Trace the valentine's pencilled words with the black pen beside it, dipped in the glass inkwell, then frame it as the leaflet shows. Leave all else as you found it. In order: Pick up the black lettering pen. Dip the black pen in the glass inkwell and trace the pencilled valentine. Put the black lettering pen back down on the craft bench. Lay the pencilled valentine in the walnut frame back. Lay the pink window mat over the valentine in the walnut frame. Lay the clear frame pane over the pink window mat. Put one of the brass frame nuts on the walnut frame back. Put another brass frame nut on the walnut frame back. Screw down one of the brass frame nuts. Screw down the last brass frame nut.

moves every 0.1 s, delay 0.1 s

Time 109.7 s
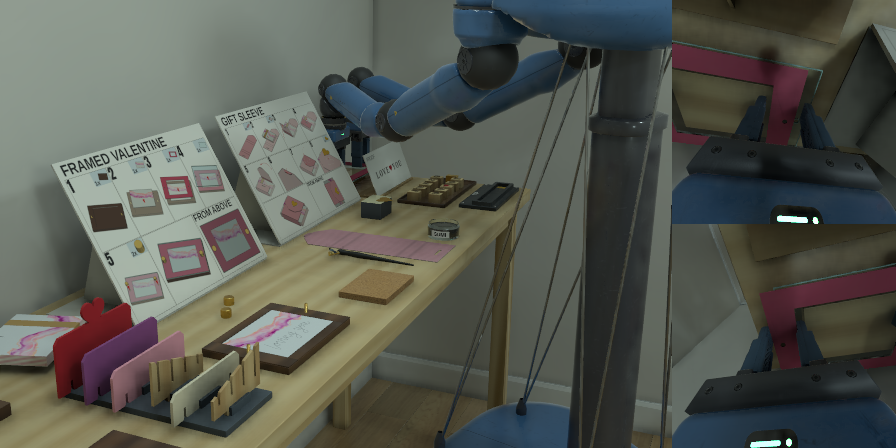C516 R516637859500600500458500409035e578591810 L498637820500600500458500409049e535587749

hold
L500501500
L500500500500500500496
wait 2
L500500500500500500496
hold
L500500500500500500496
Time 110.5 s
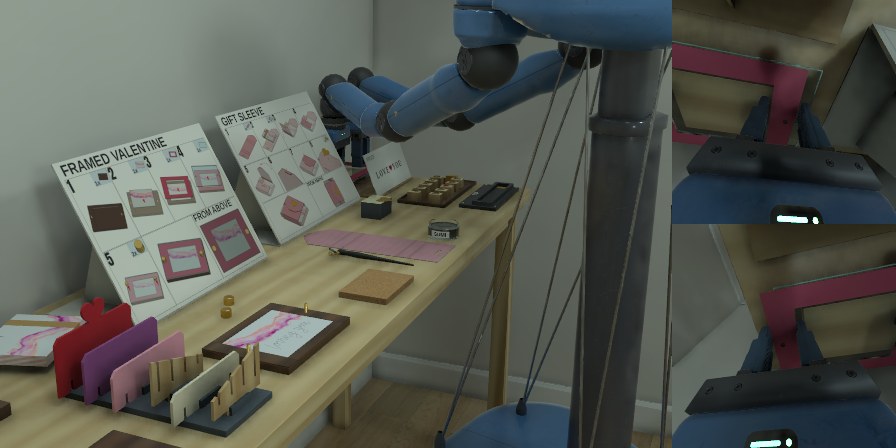C516 R516637859500600500458500409035e578591810 L498637820500600500458500409042e535587749

hold
L500500500500500500496
hold
L500500500500500500496
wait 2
R500500501
R500498501 L500497500
R500494501 L500494500
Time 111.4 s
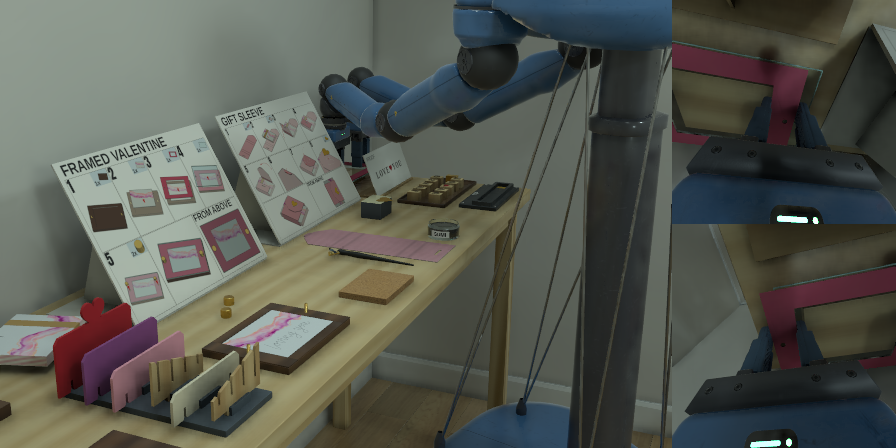C516 R516637859500600500459500409035e578591810 L498637820500600500458500409036e535587749

R500490500 L500489500
R500487500 L500487500
R501486500 L500486500
R501487500 L500486500
R500492500 L500491500
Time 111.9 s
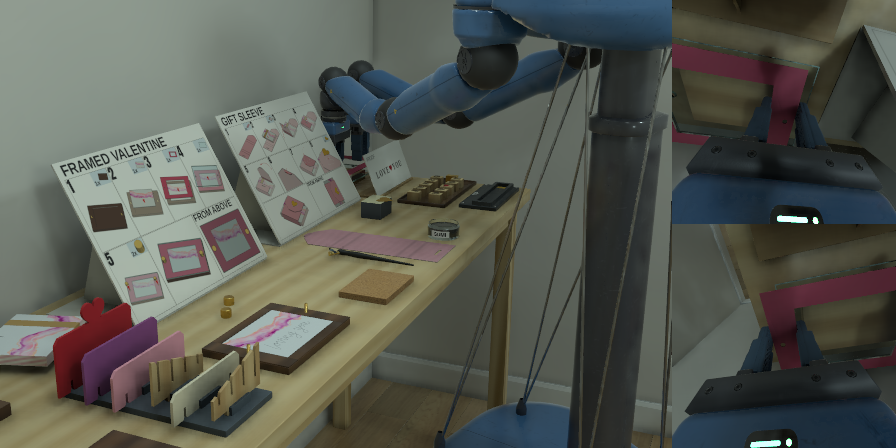C516 R516631860500600500458500409035e578590811 L498631820500600500458500409036e535585750

R500497500
L500499499
hold
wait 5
L499499500
hold
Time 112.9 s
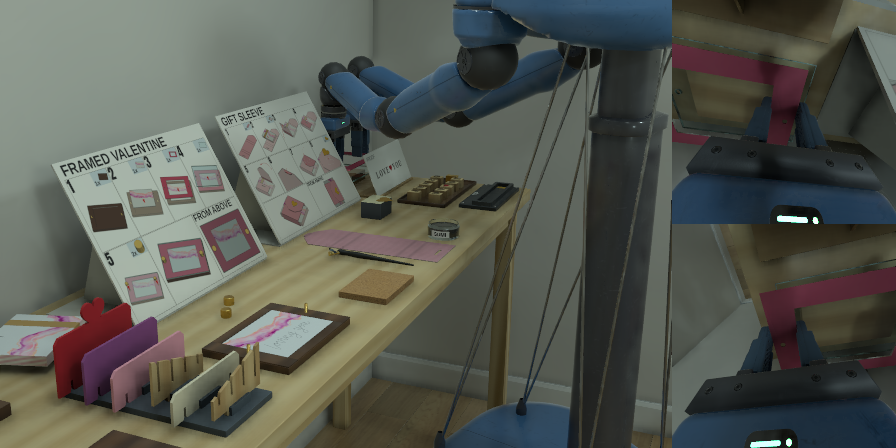C516 R516630859500600500458500409035e577589811 L498629820500600499458499409036e535585750

hold
R501500500501500500500
R501499500 L500498500
R500495500e500496499 L500494499e499495499
R500489500e500489500 L500488499e499489499
R501484500e500484500 L500483500e499484499
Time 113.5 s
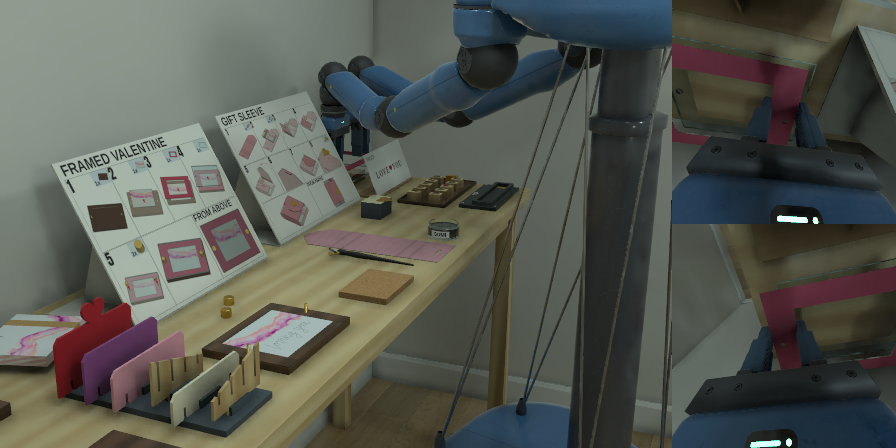C516 R516629859500600500458500409035e577589811 L498629820500600500458500409036e535584750

R501480500e500482500 L501479500e499481500
R501475500e499479500 L500474500e499479500
R500476500e499479500 L500475500e499479500
R500479500e500480500 L500478499e499480500
R501481500e500481499 L500480499e500481499
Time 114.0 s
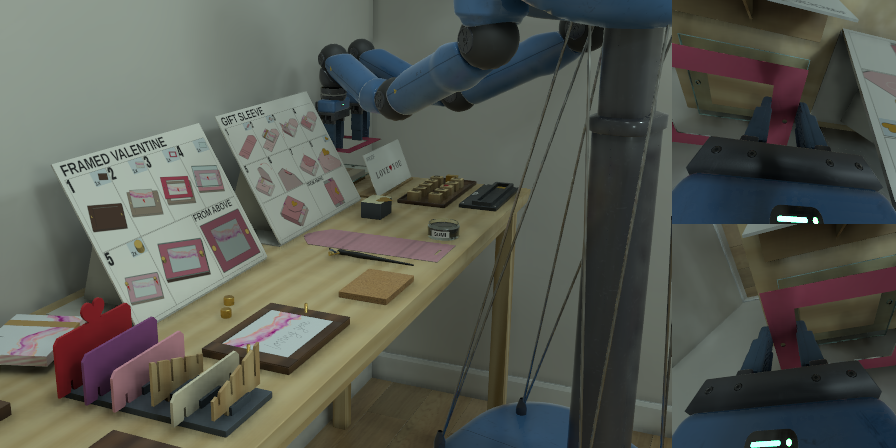C516 R516616860500600500458500409035e577576811 L498616820500600500458500409036e534571750

R501480500e500481499 L500480500e500480499
R501480500e500480500 L500479500e499480500
R500481500e500480500 L500480499e499480500
R500480500e500480500 L500479499e499480500
R501479500e500480500 L500478500e499480500
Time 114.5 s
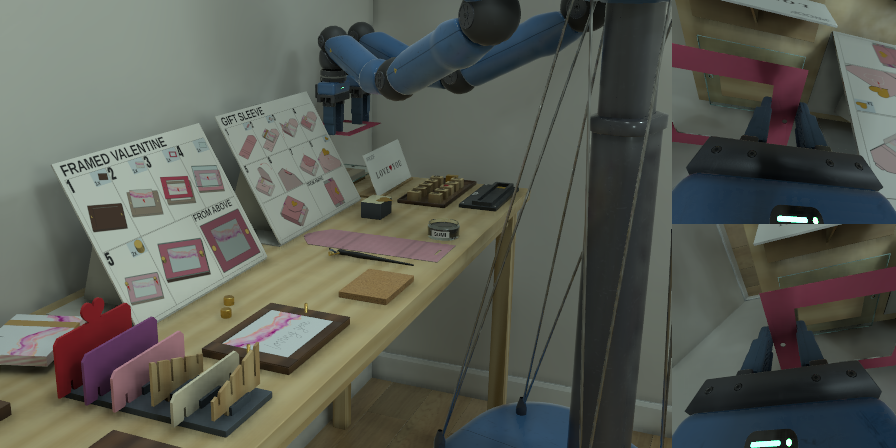C516 R516605859500600500458500409035e577565811 L498605820500600500458500409036e535560750

R501480500e500481500 L500479500e499480500
R501481500e500481500 L500480500e500480500
R500481500e500480500 L500480500e500480499
R500479500e500479500 L500478500e499480500
R500480500e500480500 L500479499e499480500
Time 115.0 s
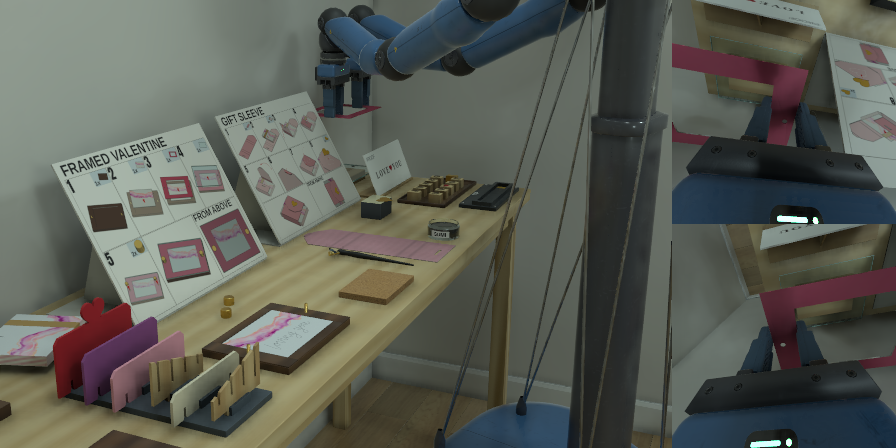C516 R516594860500600500458500409035e577554811 L498594820500600500458500409036e534549750

R501479500e500480500 L500479499e500480499
R501480500e500480499 L500479500e500480499
R501480500e500480500 L500479500e499480500
R501482500e500481500 L500481500e500481500
R500486500e501482499 L500485500e500482499
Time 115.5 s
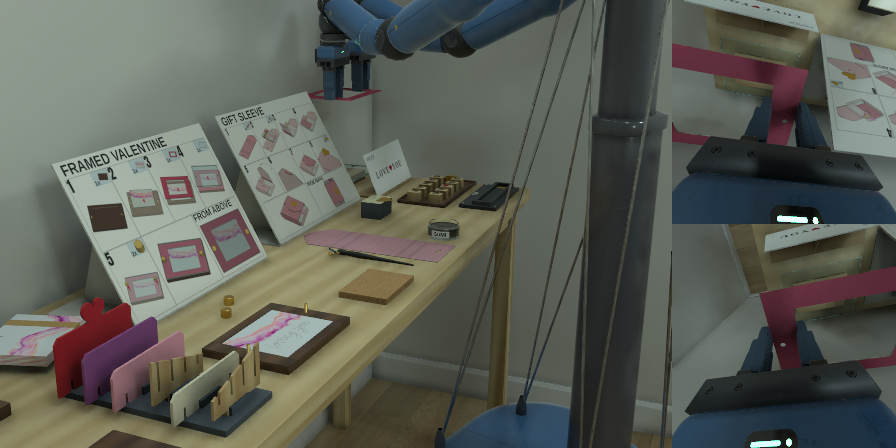C516 R516583859500600500458500409035e577543811 L498582820500600500458500409036e535538750

R500492500e501488499 L500491499e500489499
hold
hold
hold
hold
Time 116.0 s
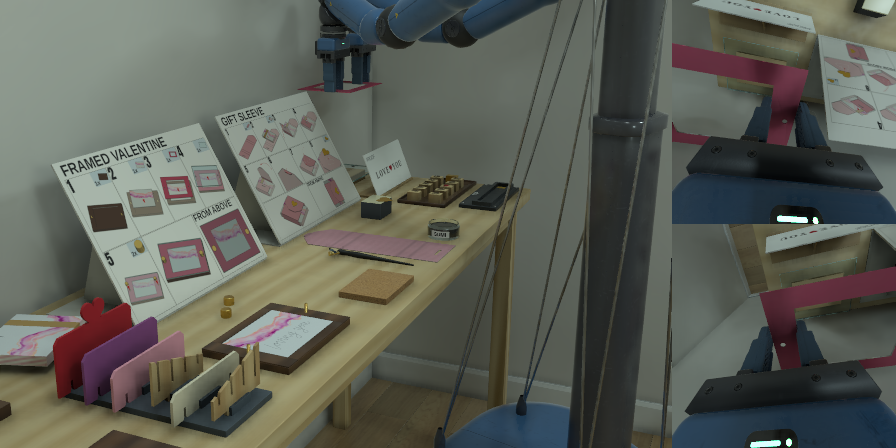C516 R516580859500600500458500409035e577540811 L498580820500600500458500409036e535535750

hold
R501499500 B498500500
B489501500
B474503500
B460506500
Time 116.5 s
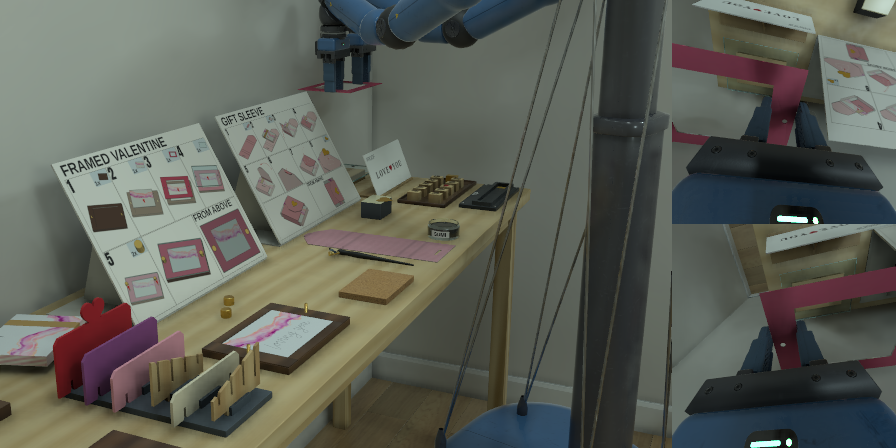C516 R518581858500600500458500409035e581540808 L499580818500600499458499409036e538535747

B450507500
B446507500
L503496496501500500500 B447507500
B456506500
B469504500
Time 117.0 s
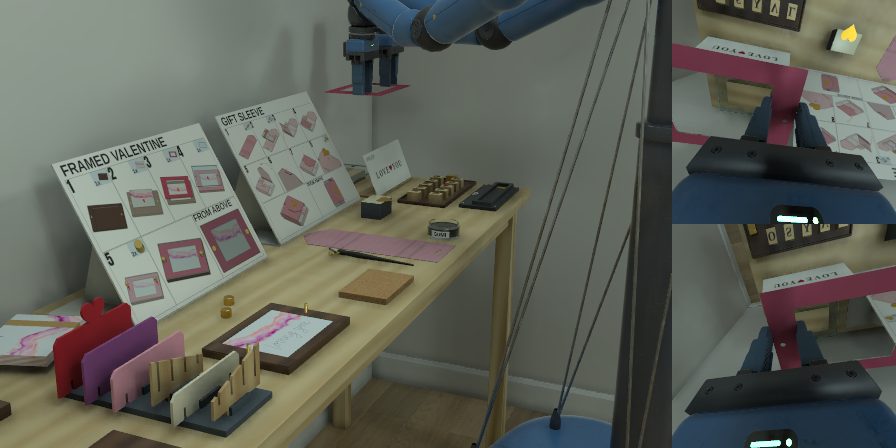C516 R539579836499600501458500409035e600540787 L520578796500600500458500409036e557535726

B485502500
B497502500
B501506501
B498512502
B493519504
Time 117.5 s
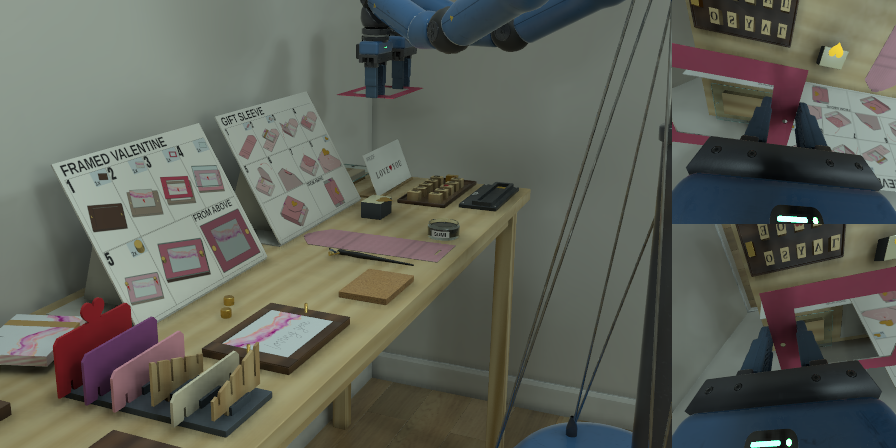C516 R540581832500600500458500409035e601540782 L522580793500600499458499409036e559535721

B490525505
B488531506
L500497496 B486536507
B485541508
B485545509
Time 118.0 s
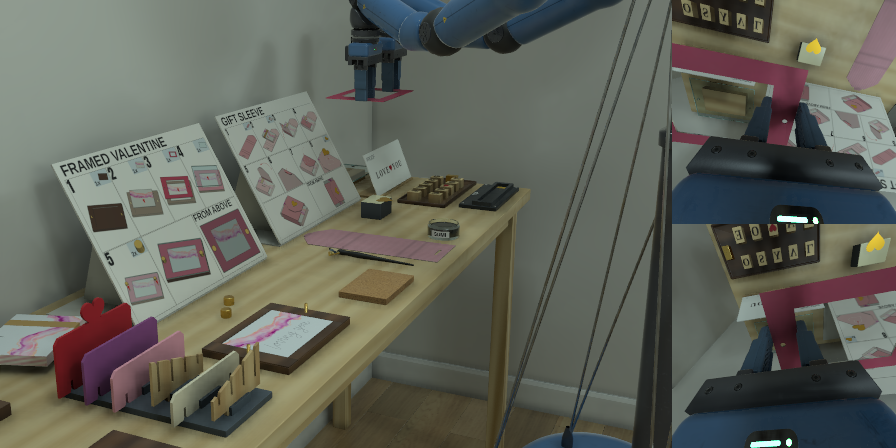C516 R534579815500600500460500408035e595540768 L516579775500600500460500408036e554535706

B484548509
B483551510
B482554511
B481556512
B480557512
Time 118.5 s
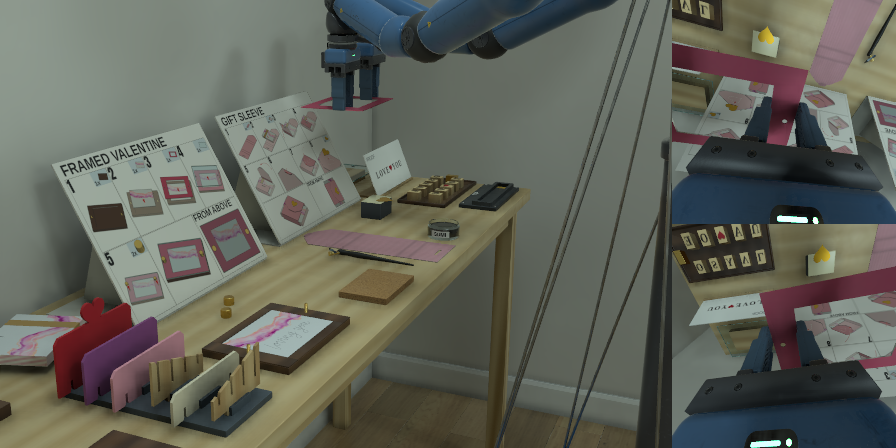C516 R517580780500600500464500407035e579540732 L501579740500600500464500407036e541535669

B479558511
B480558511
B480557511
B481556512
B481554511
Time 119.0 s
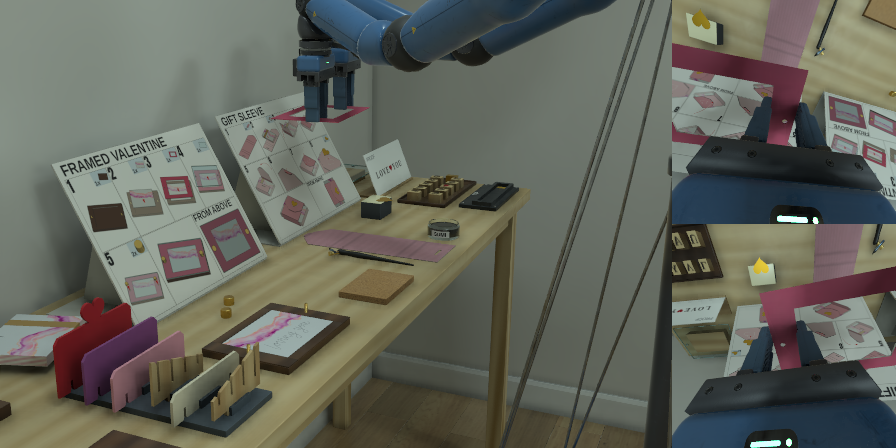C516 R502580743500600500468500405035e567540698 L488580701500600500468500405036e531535632

B482552510
B483548509
B485544509
B487539508
B488535507
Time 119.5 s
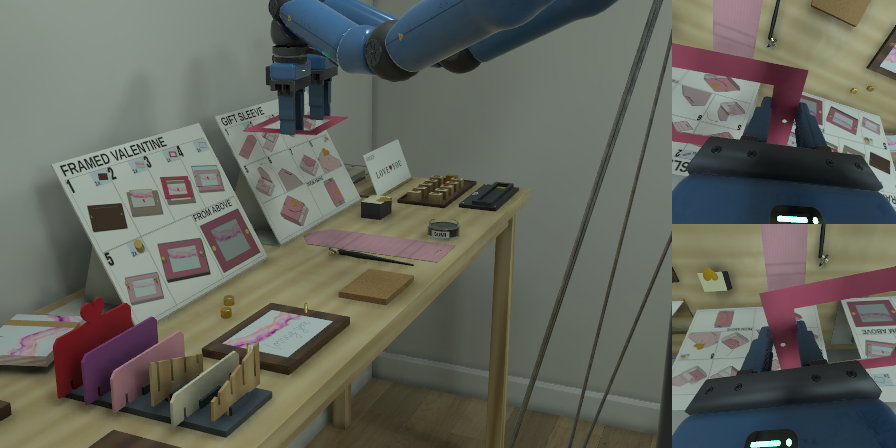C516 R491580712500600500471500404035e559540674 L479579671500600500471500404036e525535607

B490530506
B492525505
B494518504
B496512503
B498506501
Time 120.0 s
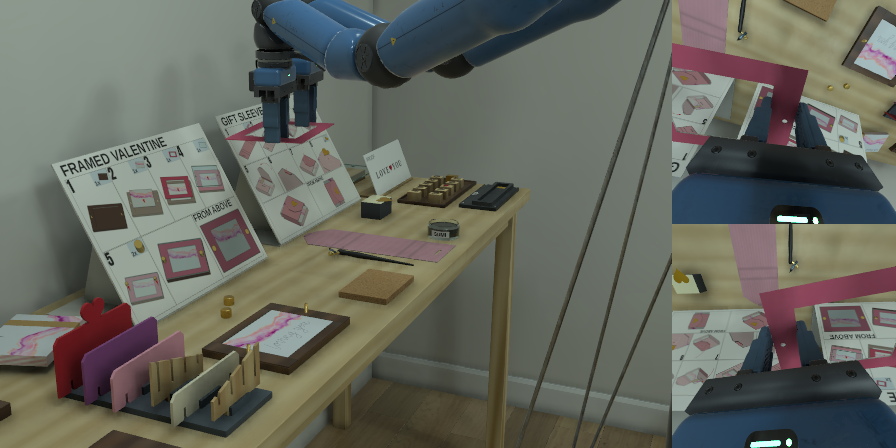C516 R485580693500600500473500404035e553540655 L473579651500600500473500404036e520535588

hold
hold
hold
hold
hold
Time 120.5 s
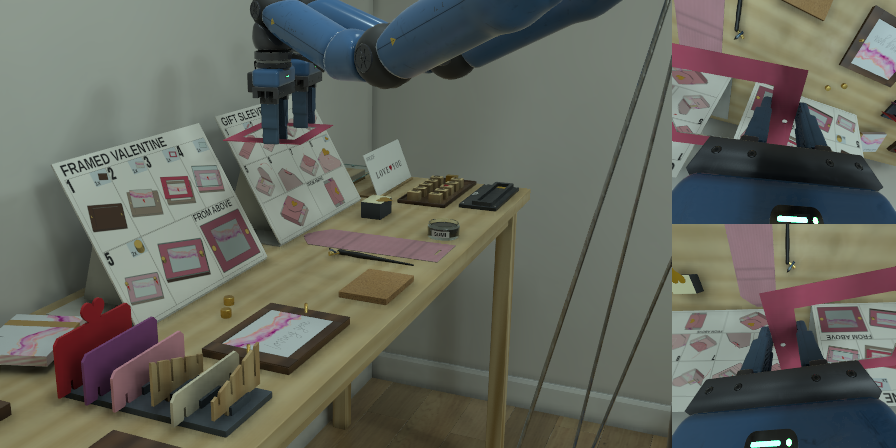C516 R485580693500600500473500404035e553540655 L473580651500600500473500404036e520535588

hold
hold
hold
hold
R502507489500501500500 L501506489500501500500
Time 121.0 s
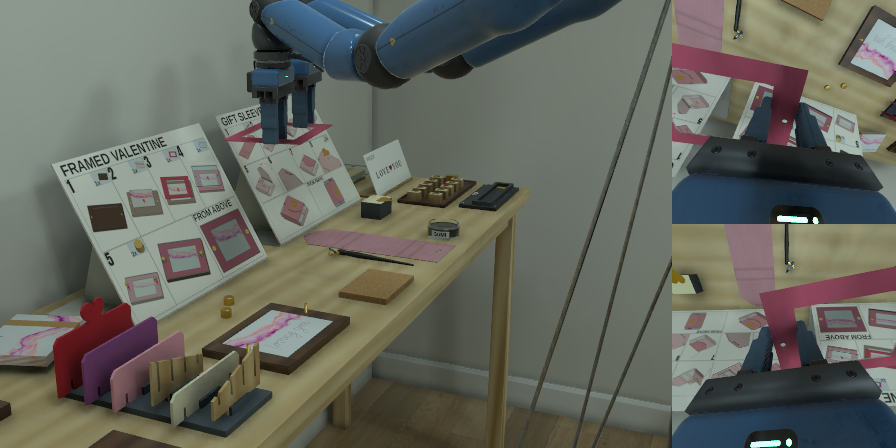C516 R484580692500600500473500404035e553540655 L473579650500600500473500404036e520535588

R504514476 L502514476
R505520466500502500500 L503520466500502500500
R506522461500502500500 L503522462500502500500
R506524460500502500500 L503524461500502500500
R507524460500502500500 L503524462499502500500
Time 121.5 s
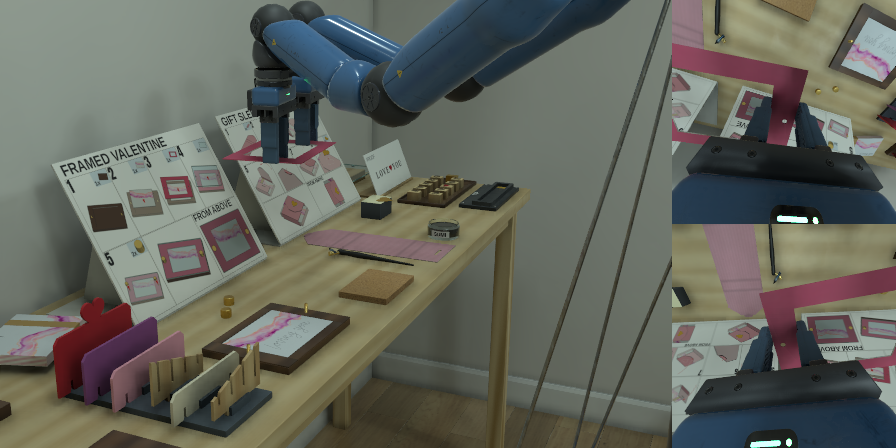C516 R487589677500600500470500404035e558553644 L474589636500600501470501404036e524554575

R507524461500502500500 L503523462499502500500
R506524461500502500500 L503524462499502500500
R506524461500502500500 L503524462499502500500
R506524460500502500500 L503524461499502500500
R507523460500502500500 L503523461499502500500
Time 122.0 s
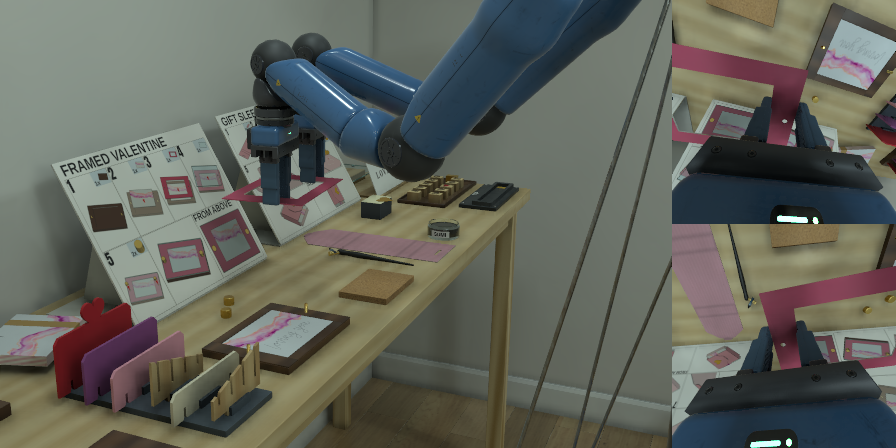C516 R490602656500600500466500406035e565564633 L476602615500600500466500406036e531569560

R507523461500502500500 L503523462499502500500
R506524461500502500500 L503524462499502500500
R506524461500502500500 L503524462499502500500
R506524461500502500500 L503523462499502500500
R506524461500502500500 L503523462499502500500
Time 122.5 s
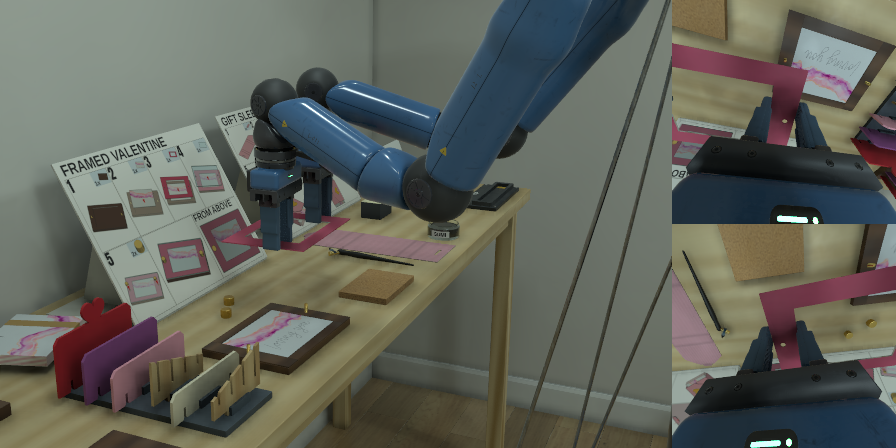C516 R494616635500600500462500407035e572571623 L477615594500600500462500407036e539578545

R506524461500502500500 L503524462499503500500
R506524460500502501500 L503524462
R506524460500502501500 L503523462499502500500
R506523461500502500500 L503523463499502500500
R506520466500502500500 L503520467500502500500
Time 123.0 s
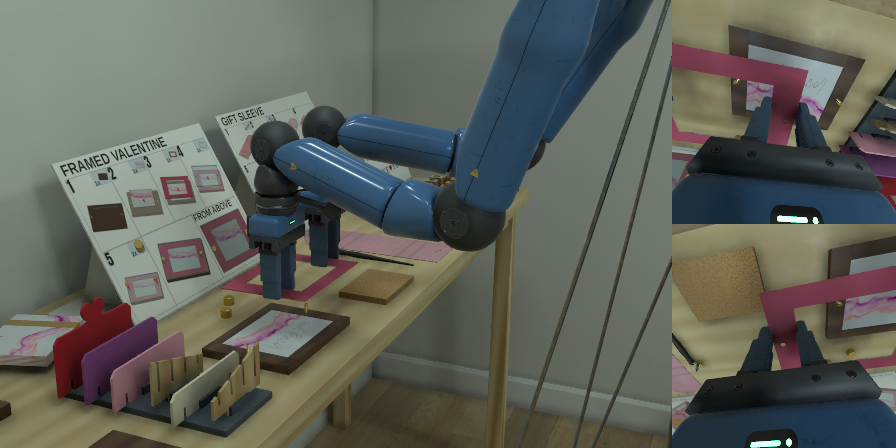C516 R497629613500600500458500409035e577574614 L479628573500600500459500409036e549583534

R504516472 L502516473
R502509484 L501509485499501500500
hold
hold
hold
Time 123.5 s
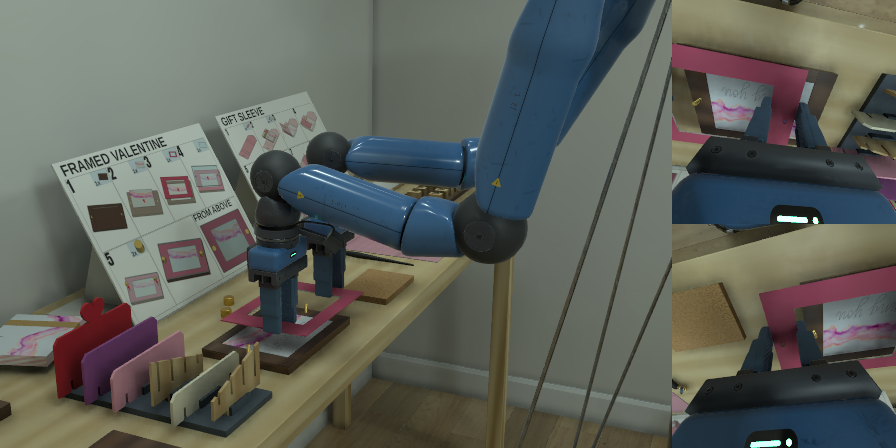C516 R498635603500600500457500410035e578575612 L480634564500600500457500410036e552584530

hold
hold
R500499498
hold
hold
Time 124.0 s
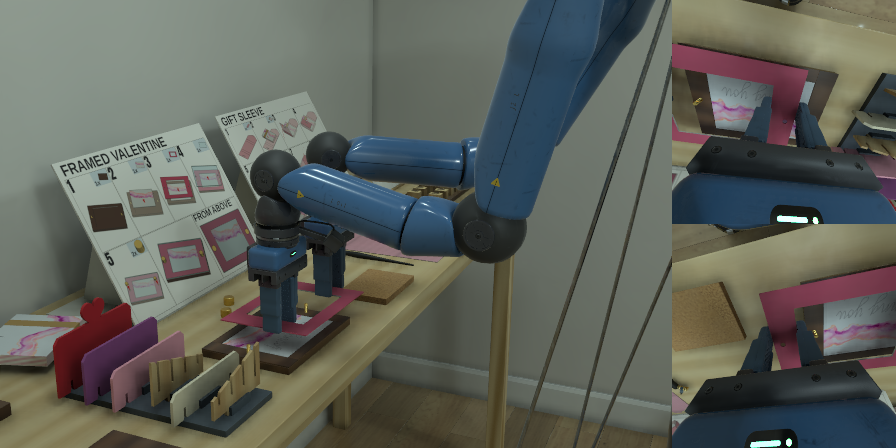C516 R498635603500600500457500410035e578575611 L480634564501600500457500410036e552584531

R500499499
hold
hold
R495499489 L495500490
R489499479 L490501481
R487499476 L488502477
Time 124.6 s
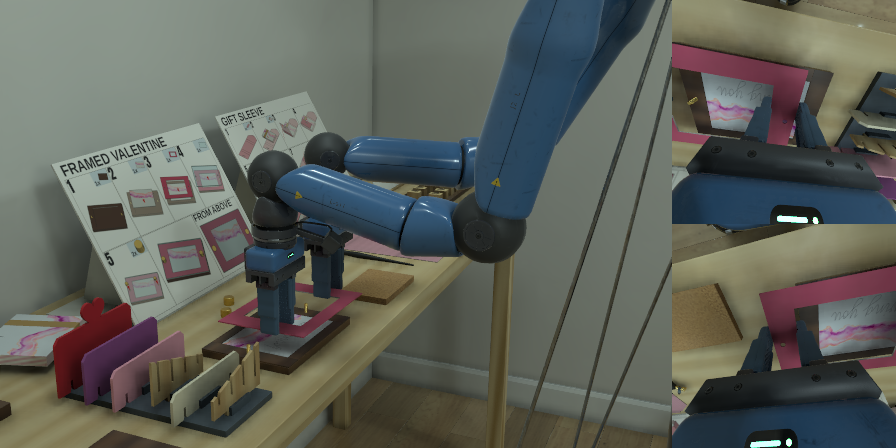C516 R496635599500600501457501410035e575573610 L478634560501600500457500410036e551584530

R488499477 L488502478
R491500484 L492503485
R495502492 L496503493
R498503497 L499504498
R500502499 L500504500
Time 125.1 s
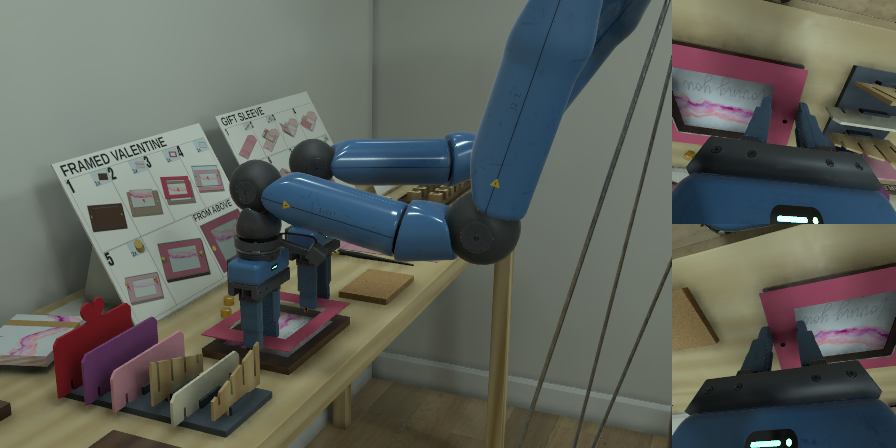C516 R492636592500600501457501410035e570570606 L474636553501600500457500410036e549584529

R500501499
L501501500
hold
hold
R500499500
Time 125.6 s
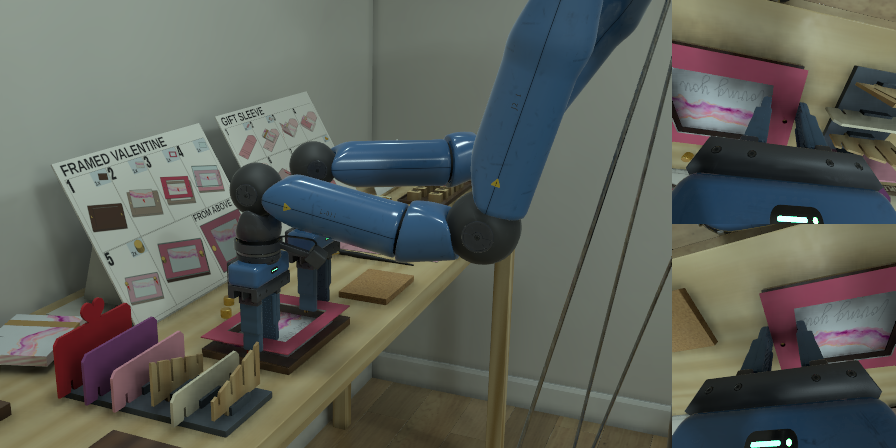C516 R492636592500600501457501410035e571570606 L474636553501600500457500410036e550584529

L501501501
R500500500 L501502501
R500501500 L501503501
R499502500 L500503501
R499502499 L500504500
hold
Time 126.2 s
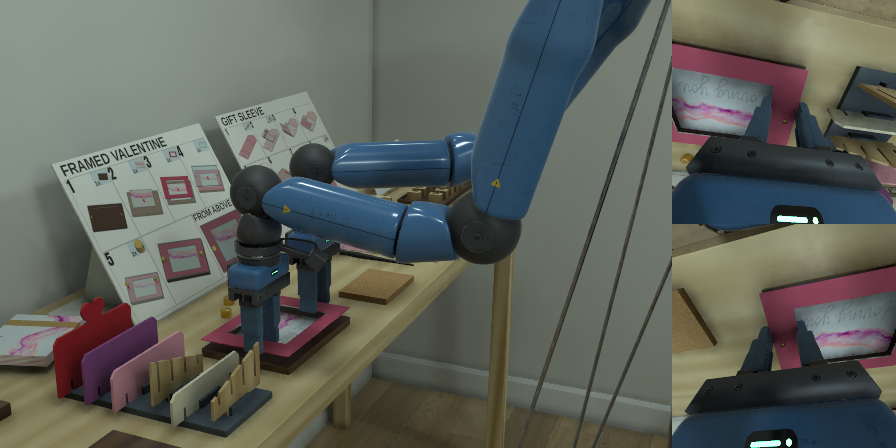C516 R492638592500600501457501410035e570570606 L474638553501600500457500410036e550584529

hold
R500499500 L501500501
hold
hold
R500503499 L501504500
R500506499 L501507500
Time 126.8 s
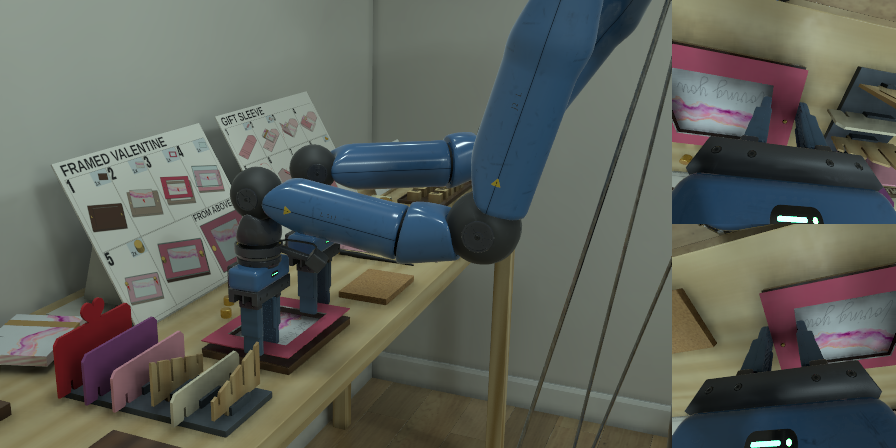C516 R492638592500600501457501410035e570570606 L474638553501600500457500410036e550584529

R499506499 L501507500
R499504500499500501513 L500506501500500500513
hold
R500500500
hold
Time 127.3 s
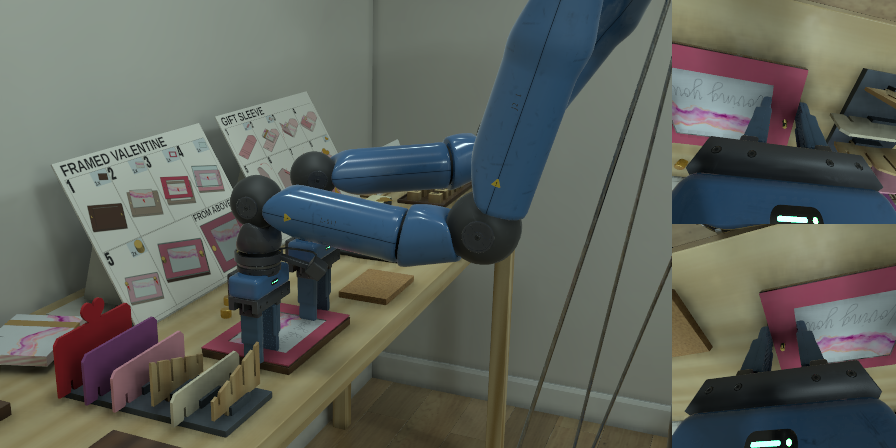C516 R492641592500600500457500410035e570570606 L474641553501600500457500410036e550584529

L501500500
hold
R501499500 L500499500
R501495500 L500494500
R501490500 L500489500
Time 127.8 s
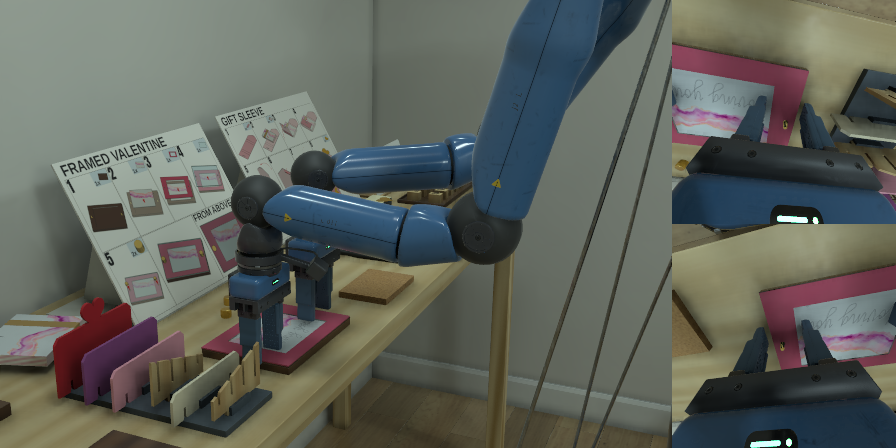C516 R492640592499600500457500410048e571570607 L474640553501600500457500410049e550584529

R500485500 L500485500
R500484500 L500484500
R500489500 L500489500
hold
hold
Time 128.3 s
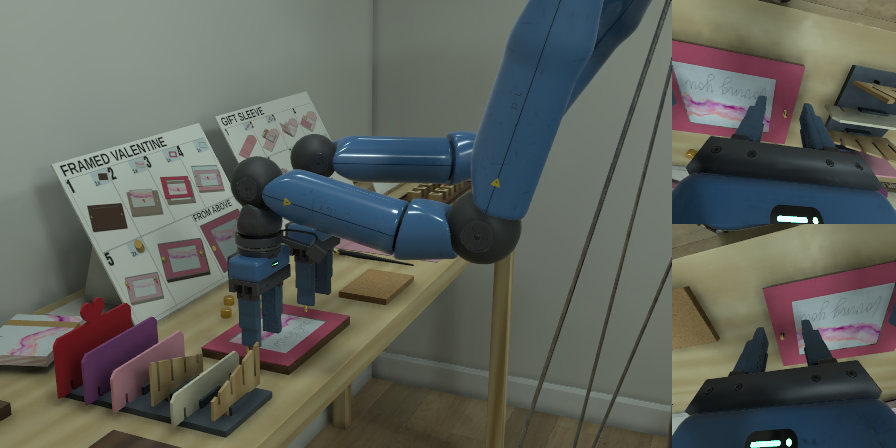C516 R492634592499600500457499410048e571570607 L474634553501600500457500410049e549584529

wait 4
R500501500
hold
hold
hold
R501489500 L500490500
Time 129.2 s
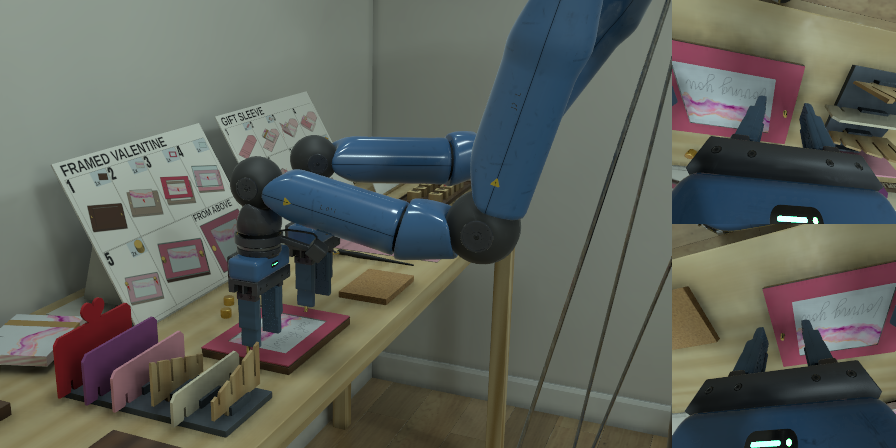C516 R492634592499600500457500410048e571570607 L474634553501600500457500410049e549584529

R500479503500500500497 L499480503500500500510
R499475513 L492476514501499501500
R497474524499499500500 L486479527501498500516
R495475535498498500500 L480483538501498500500
R494477541498498500496 L477485544501498500522
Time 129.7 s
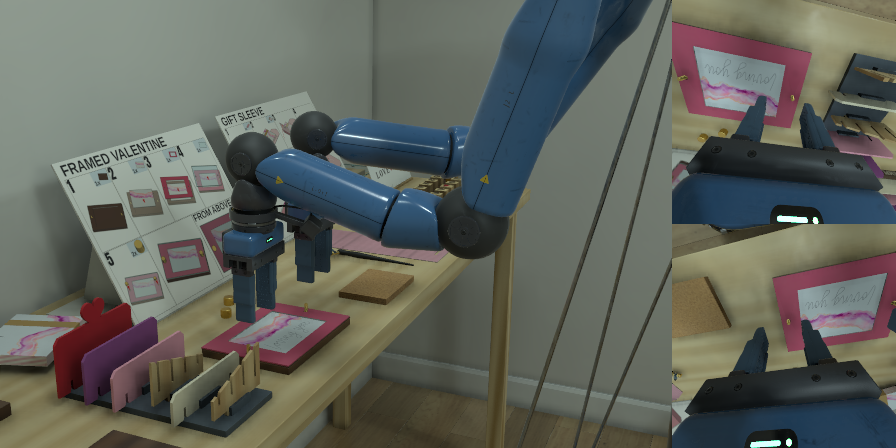C516 R491622599499600499458498409045e571570611 L470624561500600501459501409060e541581534

R494477544498498501500 L479485546501498500500
R494476543498498501500 L482483547502498500504
R495476542498498501500 L485481547502498500500
R495476543498498501497 L487480546502498500503
R494477543498498500500 L490479546502498500500
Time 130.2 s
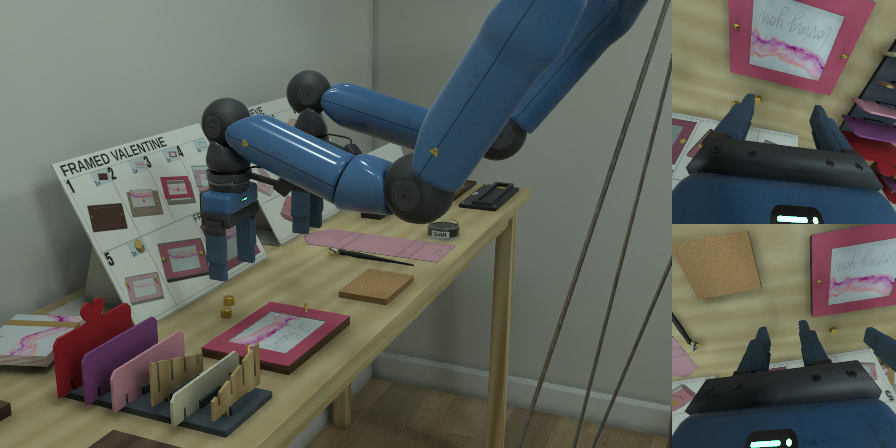C516 R488610623497600494462494408038e567568622 L459615586500600503462503407081e526571548

R494476543498498500497 L493478547502498500503
R495477543498498501500 L495477547501498500500
R495477543498498501500 L498476547501498500500
R494476542498498501500 L501474546502498500500
R494476542498498501500 L504473545
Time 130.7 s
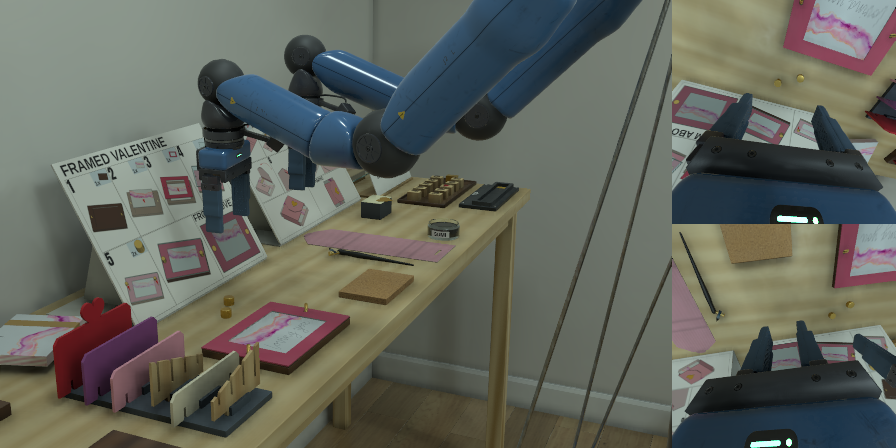C516 R485597647496599490466489407035e560560634 L456603612501600505466505406084e518558563

R495476542498498501500 L507472544502498499500
R495476543498498501497 L509472543
R494476543498498501500 L511472542501498499500
R494476543498498501500 L513471542501498499500
R495476543499498501500 L516469541502498499500
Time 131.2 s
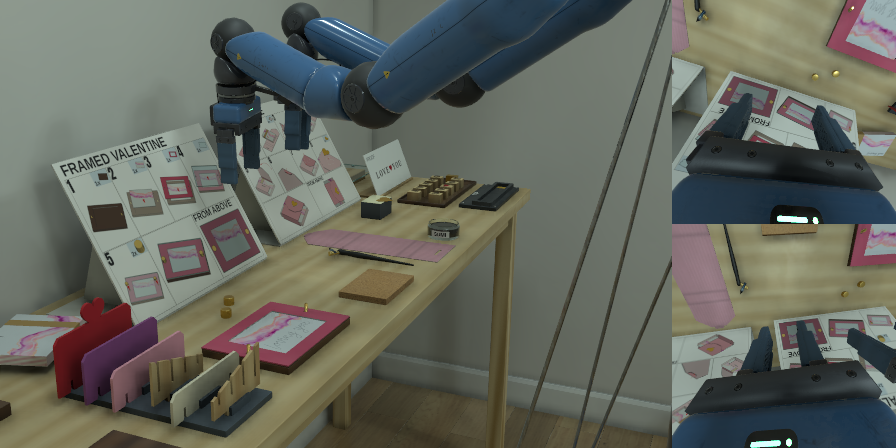C516 R481584670495599485470484406035e554545649 L460588636502600507469507405084e515542578

R495476542499498501500 L517469539502498499500
R495479537498498501500 L516473534
R496483530 L513478527501499500500
R498490516 L507488515
R500496505 L502496504
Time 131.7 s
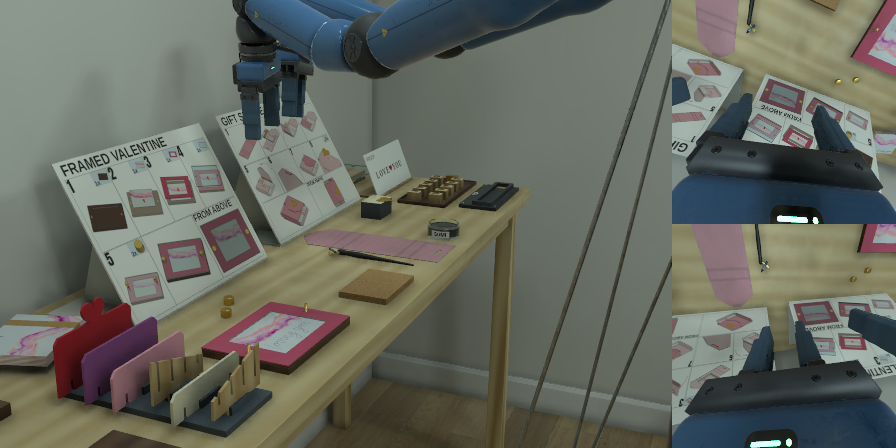C516 R479573690495598482473481406032e549528660 L468574655503600509472510404084e517529588

hold
hold
hold
hold
B501498500
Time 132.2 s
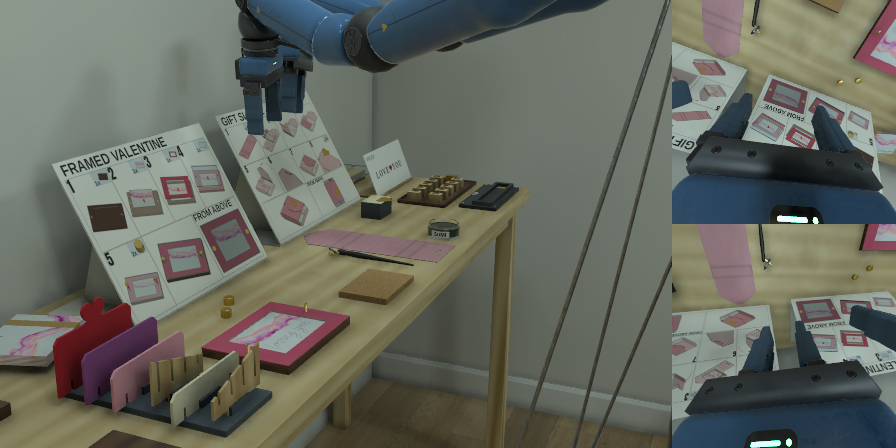C516 R479573690495598482473481406032e550528660 L468574655503600510472510404084e516529588

B503492498
B507484496
B511476494
B515468492
L501501505 B518460490
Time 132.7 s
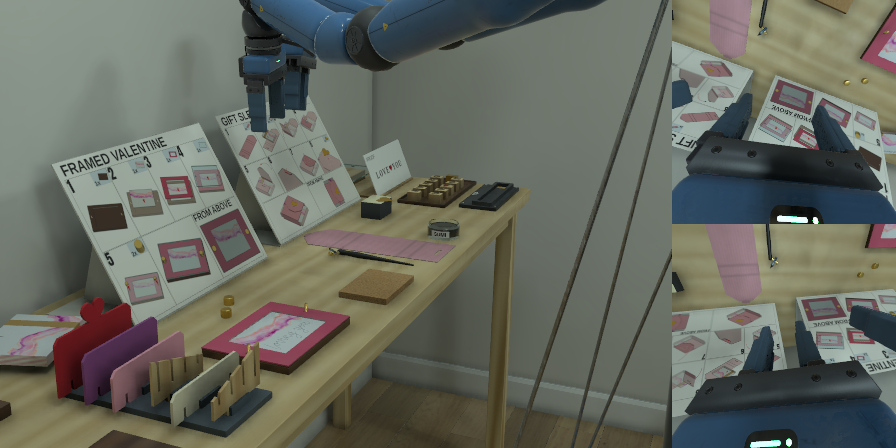C516 R481572700494598483471482406032e552528672 L470573664503599510471510405084e518529600

B521454489
B523449488
B524445486
B525442486
B527440485
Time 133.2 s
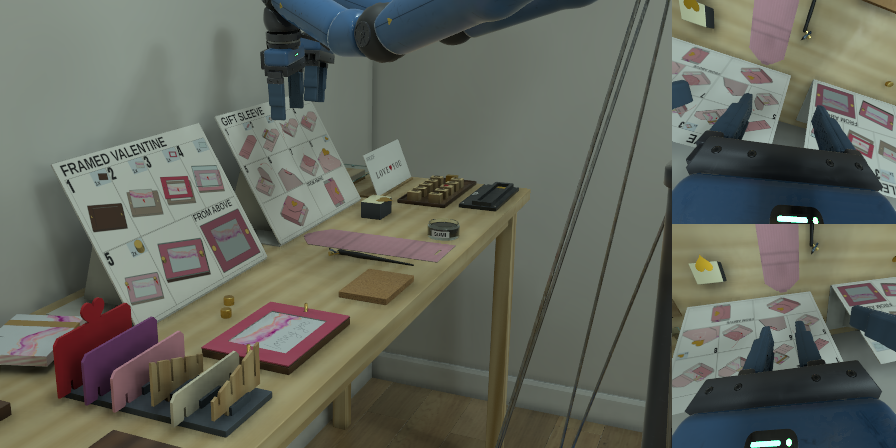C516 R491573737494598483467481407032e561528706 L479574702503599510466510406084e523529636

B527438485
B527438485
R500500500 B526440485
B526443485
B524447487
